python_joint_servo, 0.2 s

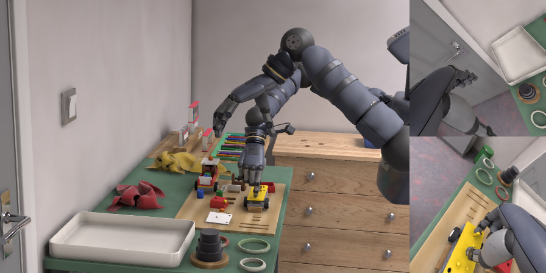R joints 112 38 -120 106 -56 37 146, 478 -57 916, 0 0 -100, 13 99 0, 16, tips 15 24 125, 15 66 126, 7 44 65, -10 41 59, -22 41 53. L joints 121 66 -80 91 88 -94 25, 520 390 1200, 0 0 -100, -100 0 0, 96, tips 15 12 123, 21 -106 124, 4 -106 125, -13 -107 122, -28 -104 102. Torso joints 621. Camera 533 1865 1550, 5 -97 -24, -100 -6 2
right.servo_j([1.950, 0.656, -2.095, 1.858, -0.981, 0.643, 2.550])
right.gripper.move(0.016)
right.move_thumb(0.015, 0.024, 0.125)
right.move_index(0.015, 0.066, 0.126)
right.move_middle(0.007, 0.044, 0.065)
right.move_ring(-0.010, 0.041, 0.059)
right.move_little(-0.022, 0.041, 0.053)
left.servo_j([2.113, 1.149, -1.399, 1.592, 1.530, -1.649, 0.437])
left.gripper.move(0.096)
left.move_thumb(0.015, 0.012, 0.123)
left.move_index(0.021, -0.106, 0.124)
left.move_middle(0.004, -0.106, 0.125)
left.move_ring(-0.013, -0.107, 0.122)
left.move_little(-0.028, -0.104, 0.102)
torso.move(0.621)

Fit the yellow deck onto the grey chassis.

right.servo_j([1.943, 0.658, -2.093, 1.857, -0.980, 0.645, 2.538])
right.gripper.move(0.000)
right.move_thumb(0.016, 0.032, 0.123)
right.move_index(0.016, 0.058, 0.124)
right.move_little(-0.021, 0.040, 0.054)
